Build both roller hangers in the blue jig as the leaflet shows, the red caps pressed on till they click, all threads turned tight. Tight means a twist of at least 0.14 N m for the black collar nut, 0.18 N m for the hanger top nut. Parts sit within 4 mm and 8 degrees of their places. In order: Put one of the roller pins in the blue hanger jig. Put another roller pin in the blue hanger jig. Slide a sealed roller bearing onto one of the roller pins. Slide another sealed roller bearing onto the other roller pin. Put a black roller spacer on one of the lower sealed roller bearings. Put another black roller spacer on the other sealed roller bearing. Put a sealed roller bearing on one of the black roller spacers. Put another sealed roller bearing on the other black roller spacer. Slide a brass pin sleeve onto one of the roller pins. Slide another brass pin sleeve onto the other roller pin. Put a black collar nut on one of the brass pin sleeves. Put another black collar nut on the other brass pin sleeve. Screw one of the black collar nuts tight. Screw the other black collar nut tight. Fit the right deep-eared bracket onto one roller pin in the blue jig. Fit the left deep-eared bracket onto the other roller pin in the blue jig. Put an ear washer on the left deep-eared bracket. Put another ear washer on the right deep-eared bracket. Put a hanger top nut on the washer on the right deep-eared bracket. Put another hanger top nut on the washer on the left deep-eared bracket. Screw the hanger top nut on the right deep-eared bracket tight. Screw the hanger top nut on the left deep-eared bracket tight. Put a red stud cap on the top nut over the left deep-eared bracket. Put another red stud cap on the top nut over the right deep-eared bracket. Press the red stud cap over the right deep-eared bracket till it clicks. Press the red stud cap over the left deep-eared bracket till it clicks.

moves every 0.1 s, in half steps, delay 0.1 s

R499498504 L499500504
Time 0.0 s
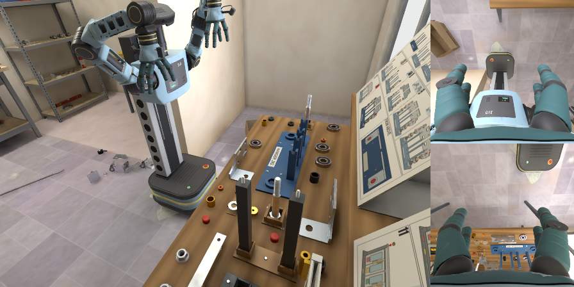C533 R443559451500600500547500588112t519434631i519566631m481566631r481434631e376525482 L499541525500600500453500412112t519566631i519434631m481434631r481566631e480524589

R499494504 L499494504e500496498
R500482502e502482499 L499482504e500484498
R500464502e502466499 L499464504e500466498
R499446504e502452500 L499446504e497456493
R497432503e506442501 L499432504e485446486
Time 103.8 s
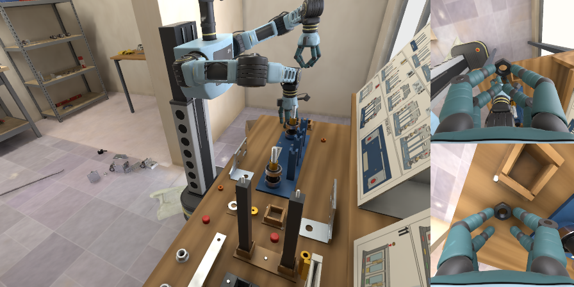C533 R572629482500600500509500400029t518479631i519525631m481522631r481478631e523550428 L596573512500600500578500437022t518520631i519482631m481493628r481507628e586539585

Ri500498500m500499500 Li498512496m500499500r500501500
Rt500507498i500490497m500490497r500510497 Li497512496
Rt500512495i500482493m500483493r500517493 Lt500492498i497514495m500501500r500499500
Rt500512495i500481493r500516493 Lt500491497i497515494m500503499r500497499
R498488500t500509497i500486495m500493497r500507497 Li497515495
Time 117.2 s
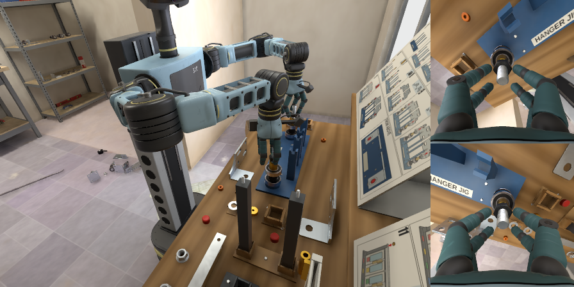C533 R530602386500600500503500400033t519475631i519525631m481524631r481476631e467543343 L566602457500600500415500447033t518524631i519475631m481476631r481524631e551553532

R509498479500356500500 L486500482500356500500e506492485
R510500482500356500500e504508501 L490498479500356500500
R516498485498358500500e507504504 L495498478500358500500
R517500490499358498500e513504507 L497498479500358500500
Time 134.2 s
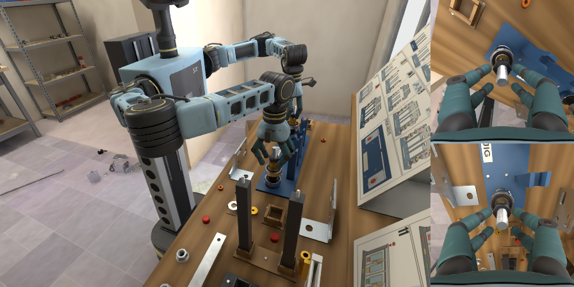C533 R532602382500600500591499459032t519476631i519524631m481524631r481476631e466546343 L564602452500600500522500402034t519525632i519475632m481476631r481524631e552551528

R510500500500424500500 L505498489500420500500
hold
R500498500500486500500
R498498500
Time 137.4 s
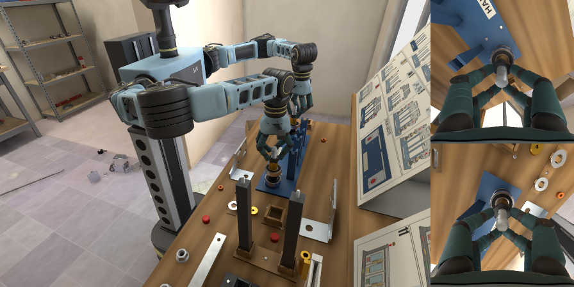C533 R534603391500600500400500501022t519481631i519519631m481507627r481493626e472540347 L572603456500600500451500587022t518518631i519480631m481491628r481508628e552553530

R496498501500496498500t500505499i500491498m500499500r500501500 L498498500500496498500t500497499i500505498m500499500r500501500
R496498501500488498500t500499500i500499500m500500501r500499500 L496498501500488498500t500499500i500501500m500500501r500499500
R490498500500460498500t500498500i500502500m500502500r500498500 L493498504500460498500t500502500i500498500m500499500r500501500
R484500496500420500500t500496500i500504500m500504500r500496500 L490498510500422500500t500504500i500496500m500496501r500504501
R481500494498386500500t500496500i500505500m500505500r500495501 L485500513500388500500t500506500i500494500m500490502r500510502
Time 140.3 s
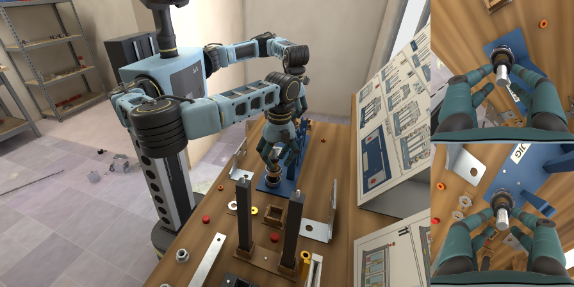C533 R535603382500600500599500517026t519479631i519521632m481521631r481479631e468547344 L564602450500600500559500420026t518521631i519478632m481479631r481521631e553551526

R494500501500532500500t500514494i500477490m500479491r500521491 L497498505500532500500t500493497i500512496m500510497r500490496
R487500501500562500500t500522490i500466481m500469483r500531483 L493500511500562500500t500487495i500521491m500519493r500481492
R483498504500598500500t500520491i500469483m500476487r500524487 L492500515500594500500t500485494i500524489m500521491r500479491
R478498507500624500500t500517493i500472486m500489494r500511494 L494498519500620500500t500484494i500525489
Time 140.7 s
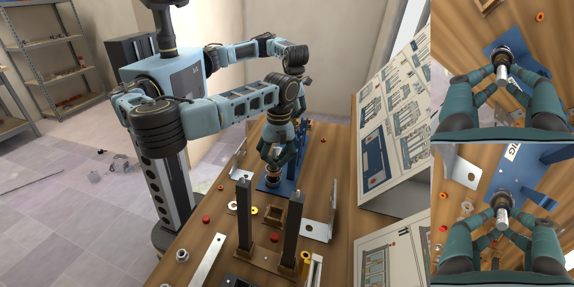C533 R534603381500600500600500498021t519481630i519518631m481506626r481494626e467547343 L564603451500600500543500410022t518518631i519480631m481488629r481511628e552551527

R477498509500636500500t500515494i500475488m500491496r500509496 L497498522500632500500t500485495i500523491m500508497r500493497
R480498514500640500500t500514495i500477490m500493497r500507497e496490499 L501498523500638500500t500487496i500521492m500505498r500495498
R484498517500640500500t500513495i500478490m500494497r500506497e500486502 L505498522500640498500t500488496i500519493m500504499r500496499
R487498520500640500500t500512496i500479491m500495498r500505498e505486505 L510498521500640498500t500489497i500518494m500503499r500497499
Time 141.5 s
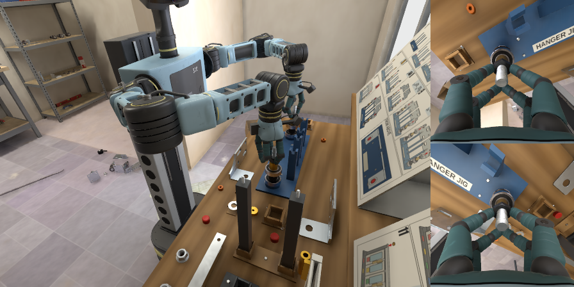C533 R530603386500600499514499401021t518481630i519518631m481506626r481494626e467544343 L565603457500600500420500441022t519518631i519480631m481493627r481506627e551553532

R508498520500642498500e516490512 L520498503500640500500
R510498519500642498500e517490514 L521500499500638500500i500510497
R515498516500642498500e517488514 L520500494500638500500t500493498i500511496
R518498512500642500500 L517500490500640500500t500492498i500512496m500501500r500499500
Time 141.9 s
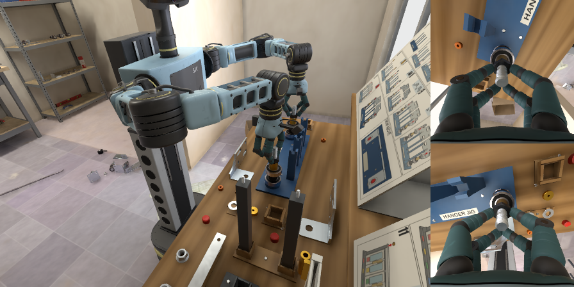C533 R531603389500600500431500427021t518481630i519518631m481506626r481494626e469542345 L569603458500600500403500524022t519519631i519480632m481490628r481509628e551553532

R519498508500634500500 L515498487500632500500i500513496
R513498505500596500500 L509498490500596500500
R506498501500554498500 L503498495500554500500i500512496
Lt500493498i500511496m500499500r500501500
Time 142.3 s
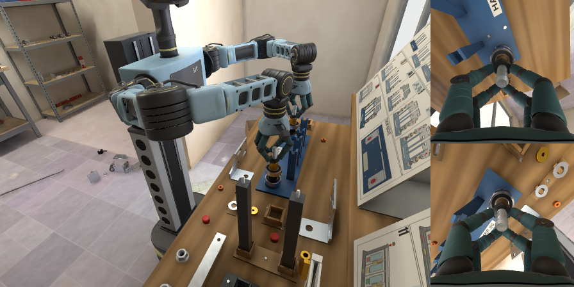C533 R534603391499600500400499492021t518481630i519518631m481506626r481494626e472541347 L572603456500600500443500582022t519519631i519480631m481491628r481508628e552554530

Li500510497m500498501r500502501
L498500500t500494499i500509497m500497501r500503501
hold
R498498501500496500500t500506498i500490497m500498499r500502499 L498500500500496500500t500497499i500505499m500499500r500501500
R496498501500488500500t500501500i500501500m500501500r500501500 L498500501500488500500t500500499i500500501m500501500r500499500
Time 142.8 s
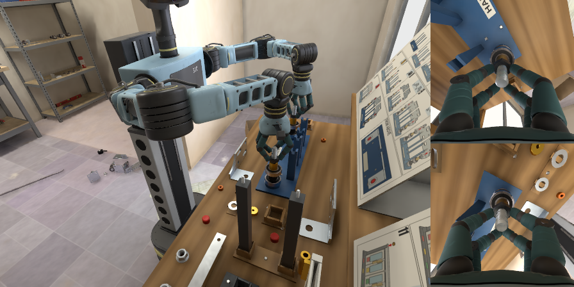C533 R534603391500600500400500501021t518481630i519518631m481506626r481494626e472541347 L572603456500600500451500587023t519519631i519480631m481489629r481510629e552554529

R492496500500460500500t500498500i500502500m500502500r500498500 L493500504499460498500t500502500i500498500m500499500r500501500
R486498499500422500500t500496500i500504500m500504500r500496500 L490500510499422498500t500504500i500496500m500497500r500503500e496494509
R481498495498388500500t500496500m500504500r500495500 L483500512499388498500t500506500i500494499m500491501r500509501
R478498489498370500500e486508489 L479498512500368500500i500497499m500490501r500511501
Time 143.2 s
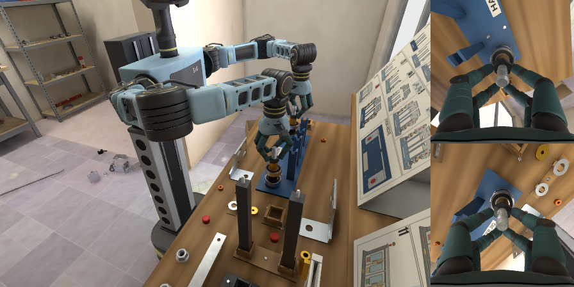C533 R533603391500600500402500482027t518478630i519522631m481509626r481492626e471541347 L572603456500600500435500576027t519522631i519478632m481488629r481511629e552554530

R479500485500362500500t500501500e484508488 L477498509500360500500t500502500m500491502r500510502
R483500484500360500500e484508488 L476498505500358500500t500499500
R488500481500358500500t500501500i500501499m500507502r500493502 L475498500498358500500r500504501
R490498479500358500500t500499500m500509503r500491503 L476498497498358500500m500498500
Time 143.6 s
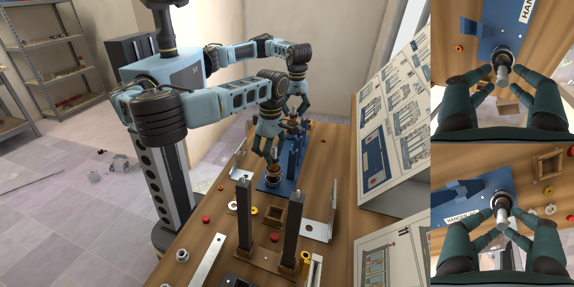C533 R530603389500600500440500420030t518477630i519523631m481512627r481488627e468543344 L569603458501600500401500511034t519525631i519475631m481478631r481522630e551553532

R495498478500358500500i500501500m500510504r500490504 L477498493498358500500
R499498477500358500500t500498501m500507503r500493503 L480500487500358500500e505496489
R505500479500360500500m500505502r500495502 L483500484500358500500e506490485
R509500479500360500500 L486500480500358500500
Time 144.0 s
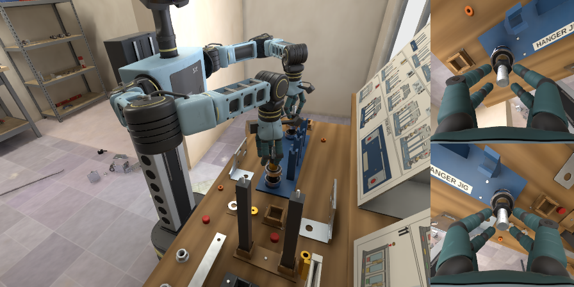C533 R530603386500600500515500401032t518476631i519524631m481521630r481479630e466545343 L565603457501600500422500437033t519524631i519475631m481476631r481524631e551553532

R512500482498358500500e504506501 L488498479500358500500
R513498487498358500500e507504504 L493498478498358500500
R517498490498358500500m500501500r500499500e513502507 L499498479498358500500
R518500494500358500500 L503500480498358500500
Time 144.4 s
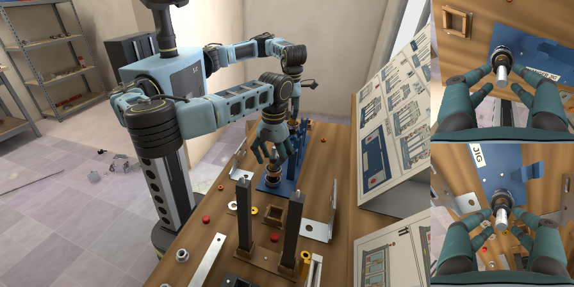C533 R531603383500600500575500434033t518475631i519525631m481524631r481476631e466546343 L564603454500600500481500402033t519524631i519475631m481476631r481524631e552552529

R517498496500382500500 L504498482500380500500
R510500500500424500500 L503500488500424500500
hold
hold
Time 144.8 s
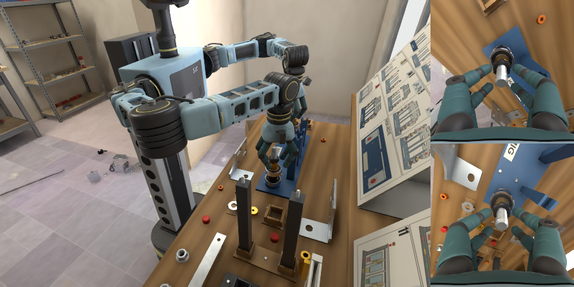C533 R535603382500600500600500505033t518475631i519525631m481524631r481476631e468547343 L564603451500600500555500417033t519524631i519475631m481476631r481524631e553551526

L498498501500496500500
hold
R498498500
R498498500500502500500t500506500i500495500m500495500r500505500 Lt500495500i500505500m500504500r500496500
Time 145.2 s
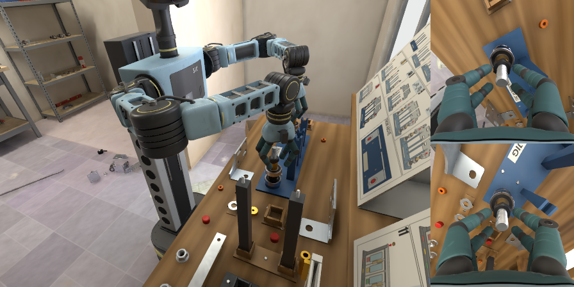C533 R535603382500600500599500511033t518475631i519525631m481524631r481476631e468547344 L564603450500600500560500420033t519524631i519475631m481476631r481524631e553551526

R496498499500508500500 L498498501500508500500
R494500499500518500500t500506500i500495500m500495500r500505500 L497498503500518500500t500495500m500504500r500496500
R494500499500524500500t500502500i500499500m500499500r500501500 L497498505500524500500t500496500i500505500m500504500r500496500
R492500500500534500500t500508497i500488496m500489496r500511496 L497498505500532500500t500495498i500508498m500507498r500494498
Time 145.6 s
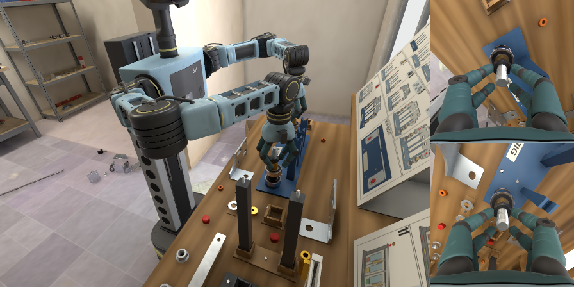C533 R534603382500600500600500507025t518480632i519521631m481520631r481480631e468547343 L564603451500600500557500418025t519520631i519479631m481479631r481520631e553551526

R487500503500568500500t500515494i500478491m500479491r500521491 L495500511500562500500t500486494i500522491m500520492r500480492
R482500506500606500500t501516493i500475489m500478490r500522490 L494500515500596500500t500478490i500532483m500529485r500471485
R479498510500636500500t501516494i500476490m500485494r500514494e491490496 L493498521500622500500t500482492i500529486m500521489r500479489
R478498513500650500500t500514495i500479492m500494498r500506498e489488495 L497498522500632500500t500482493i500527488m500511495r500489495
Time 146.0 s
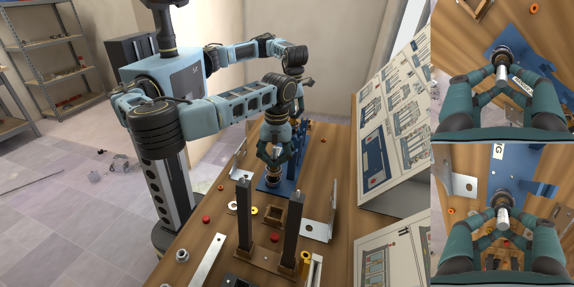C533 R532603382500600500593500465021t518482631i519520631m481506626r481494626e467547343 L564603452500600500521500402021t519518630i519481631m481494626r481505626e552552528

R479498518500656500500t500512496i500481493m500496499r500504499e494488499 L501498523500636500500t499485495i500524490m500508497r500492497
R483498521500658500500t500511496i500483494m500498499r500503499e500490502 L505498522500638500500t499486495i500522491m500506498r500494498
R488498524500658500500t500509497i500485495m500499500r500501500e505488505 L510498521500640500500t500487496i500520492m500505498r500495498
R494498525500658500500i500486495m500501500r500500501e510488509 L512498517500640500500t500489497i500518494m500503499r500497499
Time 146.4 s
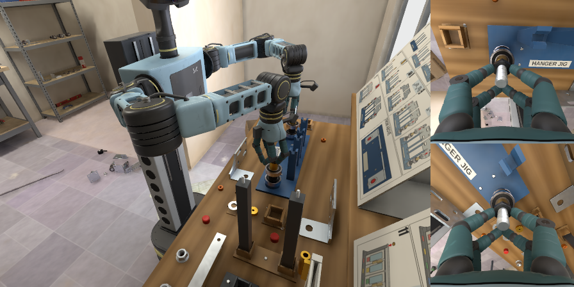C533 R530603385500600500533500406021t518482631i519520631m481506627r481493627e466545342 L564603456500600500448500415021t518518630i519481631m481494627r481506627e551553531

R500498525500658500500t500508498i500487496r500499500e516488512 L515498514500638500500t500490497i500516495m500501500r500499500
R507498524500660500500t500507498i500488496m500501500r500499500e516488512 L518500510500638500500t500491497i500515495m500500499r500501500
R512500521500660500500i500489497m500502501r500498500e519488515 L519500506500638500500t500492498i500513496m500498501r500502501
R514500518500658500500r500498501e519490515 L520500503500640500500t500493498i500511496m500497501r500503501
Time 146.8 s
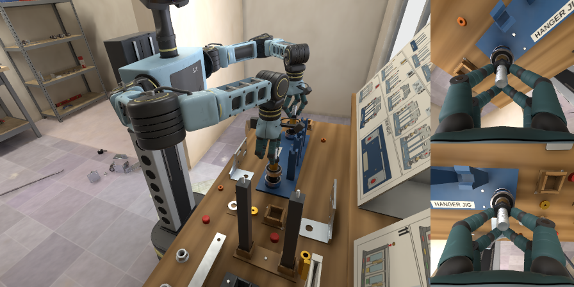C533 R530603389500600500448500415022t518482631i519520631m481508627r481492627e468543344 L567603458500600500403500476022t519518631i519480631m481493627r481507627e551553532

R519500515500658500500e521488517 L521498497500640500500i500510497m500497501r500503501
R521500509500650500500 L520500492500640498500t500494498m500497501r500503501
R515500506500610500500 L517500490500638498500
L513500487500632500500t500493498m500499500r500501500
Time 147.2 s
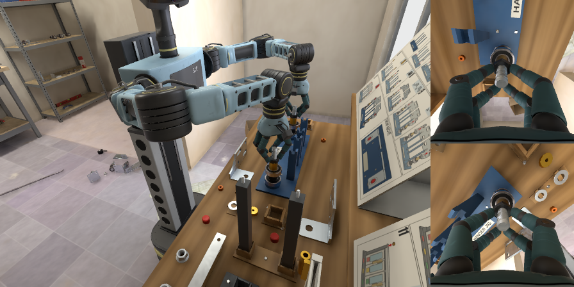C533 R534603391499600500401499484022t518482631i519520631m481509628r481490628e471541347 L571603457500600500414500551022t519519631i519480631m481490628r481510628e551554531

L509500490500596500500i500512497m500501500r500499500
R498498500 Lt500492498i500513496m500502499r500498499
Rt501506498 Lm500503499r500497499
Ri500490497m500501500 Lm500502499r500498499
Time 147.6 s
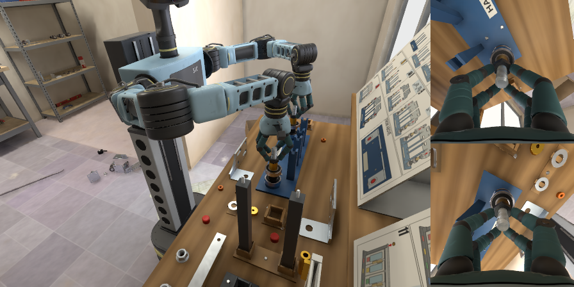C533 R534603391500600500400500501022t518482631i519520631m481509628r481490628e472541347 L572603456500600500450500586022t519519631i519480631m481490628r481510628e552554529

Li500512496m500501500r500499500
Rt500507498i500489497 Lt499493498i500511497m500498501r500502501
R496500501499496498500t500503499i500495498 L498498500500496500500t500496499i500506498m500499500r500501500
R496500501499488498500t499500500i500500499m500499500 L498498501500488500500t501500500i500501500m500500499r500500499
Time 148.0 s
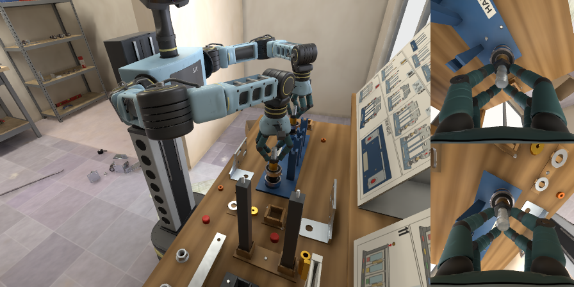C533 R534603391500600500400500501022t519481631i519520631m481510628r481490628e472541347 L572603456500600500451500587022t519519631i519480631m481491628r481509628e552554529

R490500500499460498500t500498500i500502500m500502500r500498500 L493500504500460498500t500502500i500498500m500498500r500502500e500494500
R484498496500422500500t500496500i500504500m500504500r500495500 L488500509500422498500t500504500i500496500m500496500r500504500
R481498494500388500500t500494500i500506500m500510501r500490501 L483500510500388500500t500506500i500494500m500491502r500510502
R479500491500368500500t500495500i500504500m500511502r500489502 L479500512500368500500t500505500i500496500m500489503r500511503
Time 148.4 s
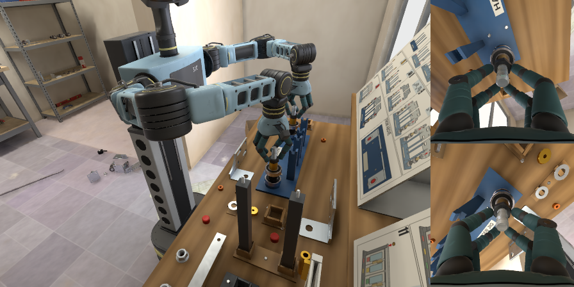C533 R533603391501600500402500482027t518479631i519522631m481511628r481489628e471541346 L572603456500600500435500576027t519521631i519478632m481489628r481511628e552554530

R480500487500360500500t500498500i500501500m500509502r500491502 L477498509500360500500i500499500m500490503r500510503
R484500482498358500500i500499500m500506502r500494502 L476498505500358500500t499500500m500493502r500507502e497496505
R486498480498358500500t500501500m500504501r500496501 L475498500500358500500m500495501e497490505
R490498479498358500500e486512491 L476498497498358500500r500503500
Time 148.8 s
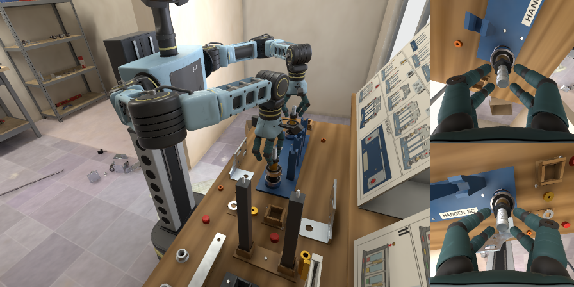C533 R530603389501600500449500414034t518475631i519525631m481522630r481478631e468543344 L568603458500600500400500501035t519526631i519475632m481478631r481522631e551554532

R495498478500358500500e489506493 L477498493500358498500r500502500
R499498477500356500500 L480498487500358500500
R503500478500356500500 L483500484500358500500
R509500479498356500500 L486500480500358500500
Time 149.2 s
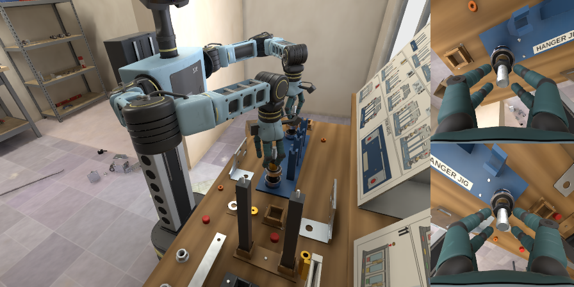C533 R530603385501600500526500404033t518475631i519525631m481524631r481476631e466545343 L565603457500600500429500429034t518525631i519475632m481476631r481524631e551552532

R512500482498358500500 L490500479500358500500
R515500487498358500500 L493500478500358500500
R519498490498356500500e513502507 L499498479499358498500
R520498494500356500500 L503498478499356498500
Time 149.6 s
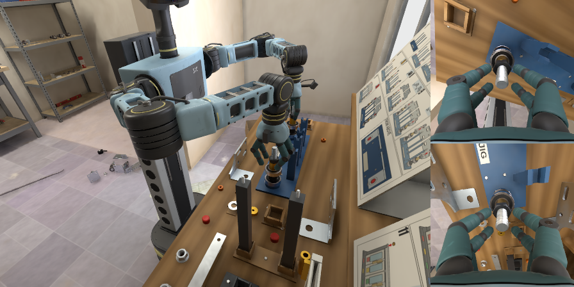C533 R532603382501600500588499452033t518475631i519525631m481524631r481476631e466547342 L564603453500600500501500400034t518525631i519475632m481476631r481524631e552552529

R517498498500380500500 L504498482499380498500
R510500500500424500500 L502500490500424500500
hold
hold
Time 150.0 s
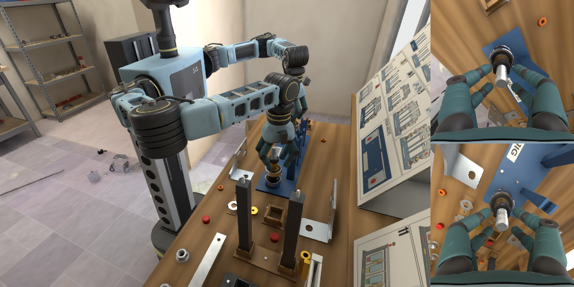C533 R535603382500600500600500508033t518475631i519525631m481524631r481476631e468547343 L564603451501600500556500417034t518525631i519475632m481476631r481524631e553552526

L498498500500496500500
hold
hold
R496498499500508500500t500505500i500495500m500496500r500505500 L498498501500508500500t500494499i500506499m500505500r500496500
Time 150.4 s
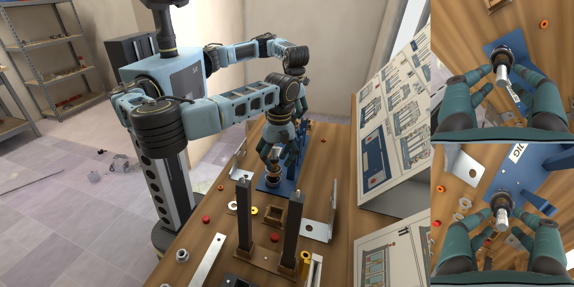C533 R535603382500600500599500514033t518475631i519525631m481524631r481476631e468547343 L564603450500600500561500420034t518525631i519475632m481476631r481524631e553552526

R494498499500516502500i500490500 L497498503498518500500
R492498500500524502500t500505500i500495500m500496500 L495498505498524500500t500494500i500506500r500496500
R492498500500534500500t500505500i500499500m500496500r500505500 L494498507500534500500t500496500i500501500m500505500r500496500
R487500501500566500500t500501500i500501500m500496501 L493500511500564500500t500501500m500505500r500496500
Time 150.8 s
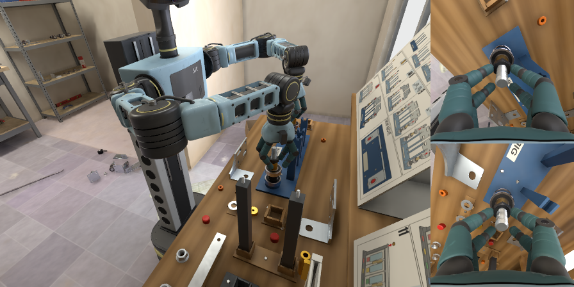C533 R534603382500600500600500505024t518480631i519520631m481520631r481481631e468547343 L564603451500600500553500415025t518520631i519479631m481480631r481521631e553552527

R483500504498602500500m500496500r500504500 L492500515500598500500i500500499r500496500
R478500507498630500500t500507498i500491497m500494498r500507498 L495500519500624500500t500494498i500509497m500506498r500494498
R479500512500644500500t500518493i500475490m500479490r500521490e491492496 L498498524500636500500t500482494i500525490m500521490r500479491
R480498516500650500500t500526487i500463480m500469481r500531481e494488499 L502500525500642500500t500473487i500539479m500533479r500467480
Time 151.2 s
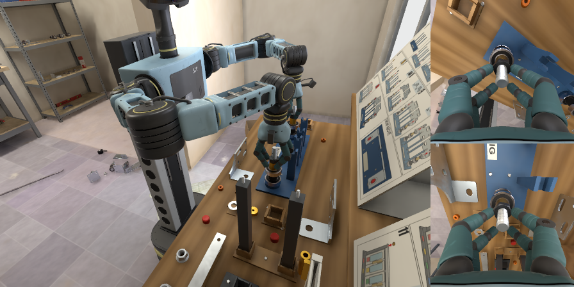C533 R532603382500600499587500451024t518481631i519521631m481514630r481487630e467547343 L564603453500600500502500400025t518520631i519479631m481487630r481515630e552553529

R483498519500652500500t500524488m500474484r500525484e500486502 L505500522500644500500t500471485i500542474m500531478r500468478
R489498522500652500500t500522490i500465482m500482489r500518489e505488505 L510498521500644500500t500473487i500540477m500523484r500476484
R492498525500650500500t500521491i500467483m500483491r500517490e510488509 L514498518500644498500t500476489i500538479m500521487r500478487
R497498524500650498500t500520491i500467484m500484491r500516491e510488509 L517498514500644498500i500537480m500520487r500479487
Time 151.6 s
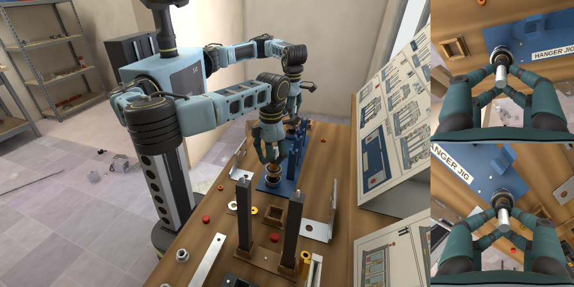C533 R530603385500600499531500405021t518483630i519520631m481506626r481495626e466545343 L565603456500600500437499422021t518517630i519480631m481496626r481506626e551553532

R501498523500650498500t500520492i500468485m500484492 L519498508500642498500t500477490i500536481m500519488r500480488
R507498522500652498500m500485492r500515492 L519498505500642500500i500535482m500519489r500481489
R512498521500652500500t500519492i500469485 L520498501500644500500t500478490i500534482m500518489r500482489e504500491
R515498516500652500500i500470486m500486492r500514492 L521498497500644500500t500479491i500534483m500517490e505498487
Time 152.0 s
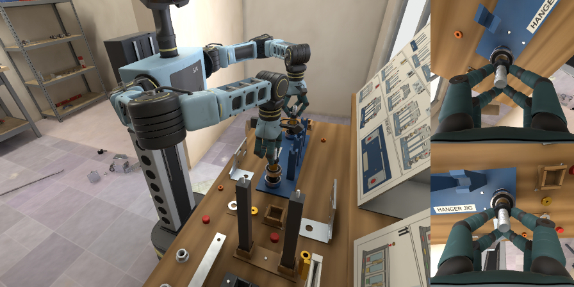C533 R530603389500600500450500414021t518483631i519520631m481506627r481495626e468543344 L568603458500600500400500491021t518517630i519480631m481496626r481506627e551554533

R518498512500646500500t501518493i500471487m500487493r500513493 L518498492500640500500i500533483r500483490e506494485
R515498508500622500500m500488493r500512493 L514498491500618498500m500516490
R511498505500594500500i500472488m500488494r500512494 L508498492500590498500t500480492i500533484
R506498501499558498500 L503498495500556500500m500516491
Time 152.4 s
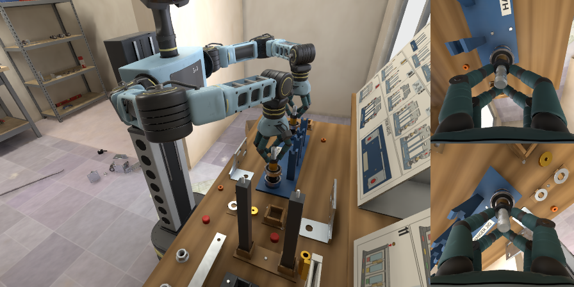C533 R533603391499600500403499476022t519482631i519520631m481506627r481495627e471542347 L571603457500600500422500563022t518518630i519480631m481496626r481506627e551553531

Rt500517493m500489494r500511494 L501498496i500532484r500484491
Ri500473488 L499498498500512500500
R498498501500504500500t500517494m500489495 L498498500
hold
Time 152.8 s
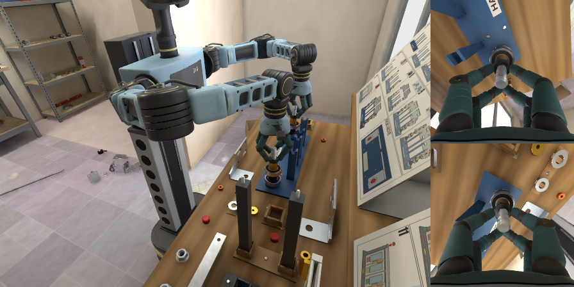C533 R534603391500600499400500501022t518482631i519521631m481506627r481495627e472541347 L572603456500600500440500580022t519518630i519480631m481495626r481506627e552553530

Lt500480492i500531485m500515491r500485491
Rt501516494i500474489m500490495r500510495
Rt501508497i500486495m500495497r500505497 Lt500490496i500517494m500508496r500492496
R498500500t500500499i500499500m500500499r500501500 Lt499500500i500500499m500501500r500499500
Rt500498500i500502500m500502500r500498500 Lt500502500i500498500m500498500r500502500
Rt500496500i500504500m500504500r500496500 Lt500504500i500496500m500496500r500504500
Rt500490500i500510500m500514502r500485502 Lt500508500i500493500m500487502r500512502
Rt501476499i500522499m500528503r500471503 Lt499509500i500493500m500484503r500514503
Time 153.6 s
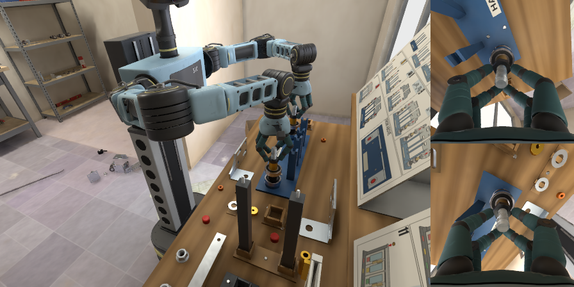C533 R534603391500600500400500501026t518480631i519522631m481508627r481493627e472541347 L572603456500600500440500580027t519520631i519477631m481494627r481508627e552553530

Rt501476499i500523499m500532503r500467503 Lt499505500i500498500m500485503r500513503
Rt501484500i500515500m500525502r500474502 Lt500500501m500490502r500509502
R498490501t500495501i500507500m500515501r500484501 L498486500t500498500m500494501r500506501
R498474501t500499500i500502500m500507500 L498464500
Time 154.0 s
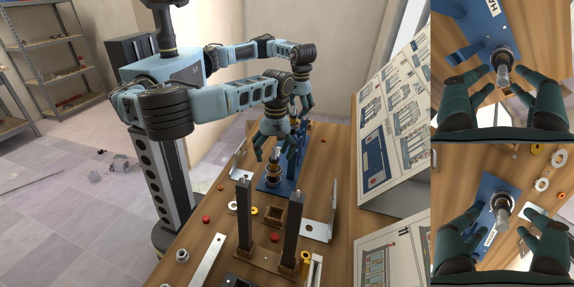C533 R534604391500600500400500502073t519455631i519544631m481539631r481462631e472541347 L572603456500600500440500580040t518528631i519472631m481477630r481523630e552553530

R498452500 L492436498
R496430499 L483414492500498500500
R503418488499502498500m500501500e490464506 L457420474500494500500
R515416469496508491500 L416448446500486500500
